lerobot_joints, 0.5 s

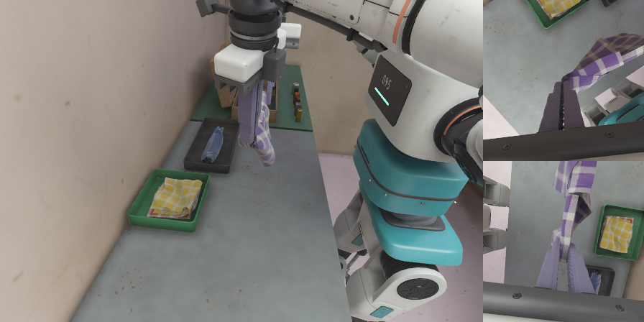R joints 122 18 -94 88 123 -89 -19, 416 -4 363, 0 14 -99, 100 0 0, 13. L joints 137 44 -114 95 -50 90 23, 434 195 378, 0 -18 -98, -40 -90 17, 3. Torso joints 388. Base. Camera 408 623 624, 7 -81 -58, -99 -12 4
{"right_j1.pos": 122.5, "right_j2.pos": 17.6, "right_j3.pos": -94.0, "right_j4.pos": 88.2, "right_j5.pos": 123.4, "right_j6.pos": -89.2, "right_j7.pos": -18.7, "right_grip.pos": 10, "left_j1.pos": 137.1, "left_j2.pos": 44.0, "left_j3.pos": -114.3, "left_j4.pos": 94.8, "left_j5.pos": -49.7, "left_j6.pos": 90.4, "left_j7.pos": 23.2, "left_grip.pos": 2, "t1.pos": 388.2, "forward.pos": 0.0, "left.pos": 0.0, "turn_left.pos": 0.0}

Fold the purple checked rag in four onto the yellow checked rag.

{"right_j1.pos": 123.4, "right_j2.pos": 14.7, "right_j3.pos": -93.2, "right_j4.pos": 84.2, "right_j5.pos": 124.3, "right_j6.pos": -91.9, "right_j7.pos": -18.9, "right_grip.pos": 5, "left_j1.pos": 134.7, "left_j2.pos": 48.6, "left_j3.pos": -116.9, "left_j4.pos": 102.0, "left_j5.pos": -50.1, "left_j6.pos": 81.1, "left_j7.pos": 37.3, "left_grip.pos": 3, "t1.pos": 388.2, "forward.pos": -0.2, "left.pos": 0.0, "turn_left.pos": 0.0}
